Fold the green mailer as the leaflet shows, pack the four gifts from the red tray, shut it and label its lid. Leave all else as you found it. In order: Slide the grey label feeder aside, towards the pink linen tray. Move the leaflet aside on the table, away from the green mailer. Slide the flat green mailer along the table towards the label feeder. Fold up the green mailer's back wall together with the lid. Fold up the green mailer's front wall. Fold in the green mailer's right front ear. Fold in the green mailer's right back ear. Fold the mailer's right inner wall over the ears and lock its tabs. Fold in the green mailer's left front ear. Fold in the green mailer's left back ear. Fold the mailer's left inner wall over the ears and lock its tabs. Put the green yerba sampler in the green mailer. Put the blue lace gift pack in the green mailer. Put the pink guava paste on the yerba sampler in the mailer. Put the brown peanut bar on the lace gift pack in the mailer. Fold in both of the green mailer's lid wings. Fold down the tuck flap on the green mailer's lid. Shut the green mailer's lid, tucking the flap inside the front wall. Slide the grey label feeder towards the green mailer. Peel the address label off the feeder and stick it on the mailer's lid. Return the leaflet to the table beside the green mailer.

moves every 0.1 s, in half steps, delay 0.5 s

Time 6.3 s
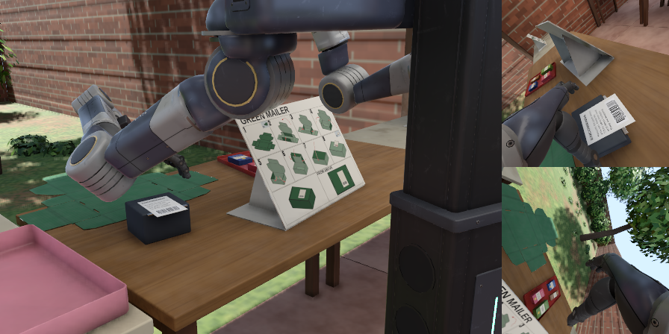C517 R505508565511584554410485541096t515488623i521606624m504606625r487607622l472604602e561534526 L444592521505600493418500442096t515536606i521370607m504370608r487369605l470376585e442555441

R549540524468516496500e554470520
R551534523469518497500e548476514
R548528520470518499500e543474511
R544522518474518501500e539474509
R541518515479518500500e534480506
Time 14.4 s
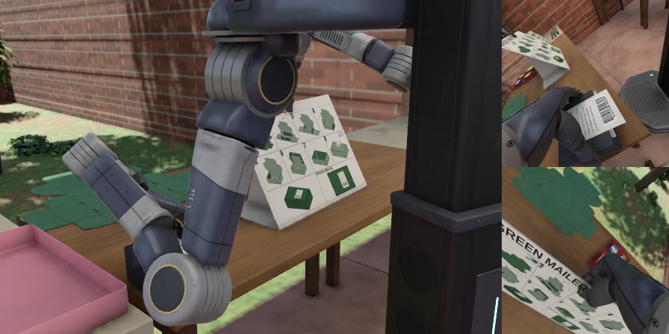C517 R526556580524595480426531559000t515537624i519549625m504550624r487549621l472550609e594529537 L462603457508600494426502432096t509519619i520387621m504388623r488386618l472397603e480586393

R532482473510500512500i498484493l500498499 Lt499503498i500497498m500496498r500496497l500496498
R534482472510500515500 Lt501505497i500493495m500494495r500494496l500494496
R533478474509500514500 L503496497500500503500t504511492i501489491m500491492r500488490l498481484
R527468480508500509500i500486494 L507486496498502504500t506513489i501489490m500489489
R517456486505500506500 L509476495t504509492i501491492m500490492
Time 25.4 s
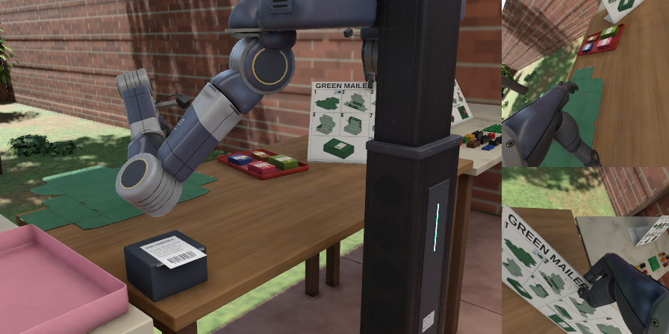C517 R608556688498595469507531595002t514536624i517554626m504553625r488550621l473552609e626528609 L445584547500600500487500401096t515536606i521370607m504370608r488369604l469375583e456569456

Rt500488500i502511500m500515499r500516500l502514497
Rt500496500r500509500l502507497
Ri501500500
Rm500502500
hold
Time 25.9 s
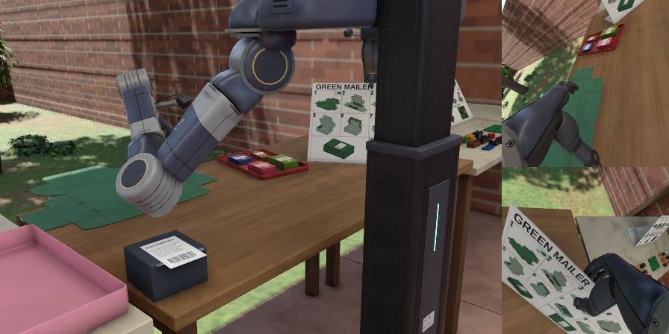C517 R608556688498595469507531595063t515507624i519588625m504582626r488582622l470585610e626528609 L445584547500600500487500401096t515536606i521370607m504370608r488369604l469375583e456569456

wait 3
R501486507
R501470520
R501458523
R501452517
R501436502
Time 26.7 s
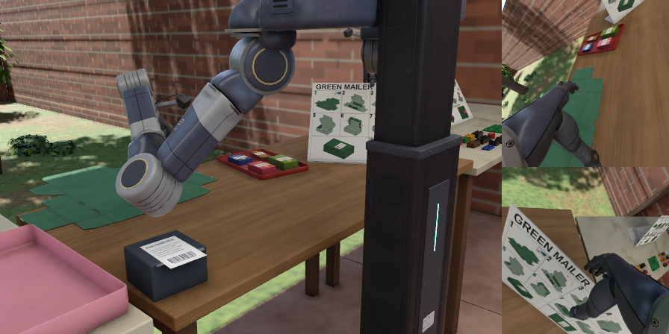C517 R608556688498595469507531595080t515499624i521594625m504594625r488594622l473592608e626528609 L445584547500600500487500401096t515536606i521370607m504370608r488369604l469375583e456569456

R500420484
R488438461504500499500
R470468436507498499500e546520474
R461490423508498501500
R450502416513498500500
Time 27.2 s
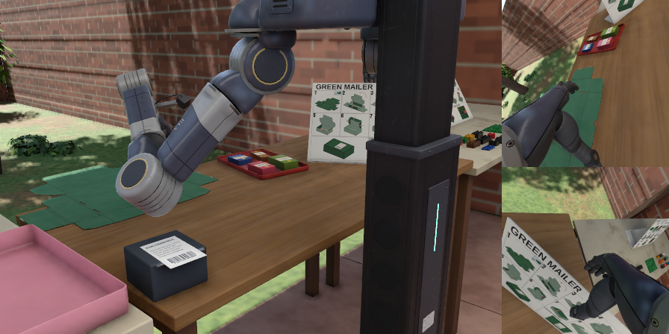C517 R609547693498595469507531595080t515499624i521594625m504594625r488594622l473592608e620518613 L445584547500600500487500401096t515536606i521370607m504370608r488369604l469375583e456569456

R441510411516500500500
R431516406518498500500e540540461
R424520404521498500500e537524463
R427522407521498500500e533514467
R432524416517498501500e519510479
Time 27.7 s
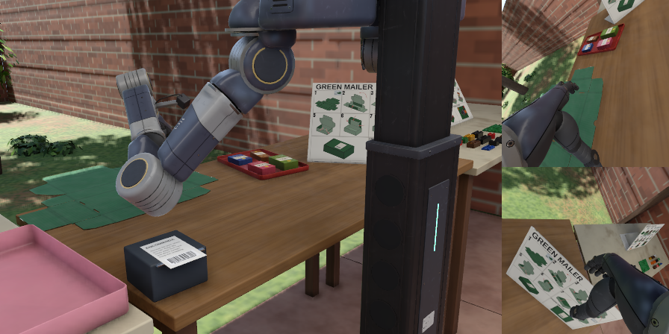C517 R603536682498596474506526596080t515499624i521594625m504594625r488594622l473592608e628520609 L445584547500600500487500401096t515536606i521370607m504370608r488369604l469375583e456569456

R447520437511498501500e504510492
R465516459508498501500e494512500
R481510477e500508500
hold
R499498496
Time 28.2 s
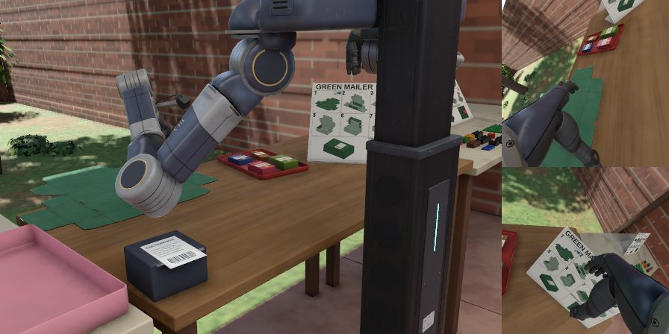C517 R583541656500600495505505600080t515499624i521594625m504594625r488594622l473592608e639530598 L445584547500600500487500401096t515536606i521370607m504370608r488369604l469375583e455570456

hold
hold
hold
hold
hold
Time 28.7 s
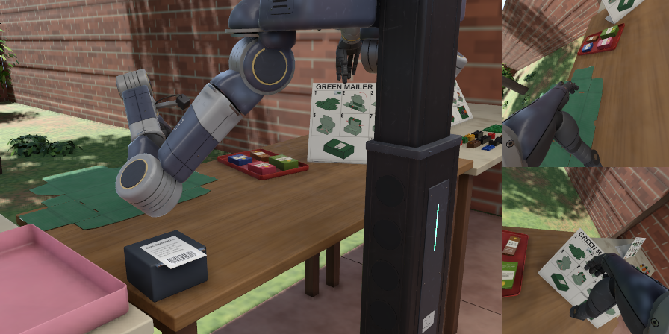C517 R576544649500600500504500600080t515499624i521594625m504594625r488594622l473592608e639532598 L445584547500600500487500401096t515536606i521370607m504370608r488369604l469375583e456570456

R500500500
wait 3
B500500502
B501499510
B503499522
B505498536
B506498547
